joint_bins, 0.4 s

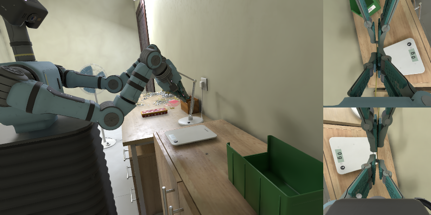R joints 55 -10 87 13 -102 -70, 594 -65 1026, 58 38 -72, 81 -23 54, 6. L joints 70 -13 59 24 -98 87, 600 -10 1041, 35 -54 -76, -81 24 -54, 0. Torso joints 293. Camera 350 -806 1195, 19 95 -26, 97 -22 -11

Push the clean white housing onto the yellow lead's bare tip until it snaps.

129 126 127 126 128 128 0 128 128 128 128 128 128 0 128
